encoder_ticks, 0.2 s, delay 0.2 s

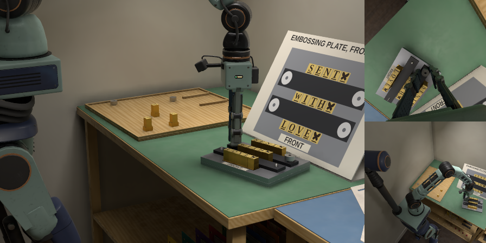R joints 33 49 -3 96 3 36 -14, 453 -304 55, -1 0 -100, 41 91 0, 28. Torso joints 413. Base. Camera -292 -1476 498, 44 85 -28, 89 -46 -2
2428,2601,2015,3142,2085,2454,1894,28,413,0,0,2048

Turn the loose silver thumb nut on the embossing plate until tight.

2540,2607,2166,3140,1897,2464,1405,28,413,0,0,2048
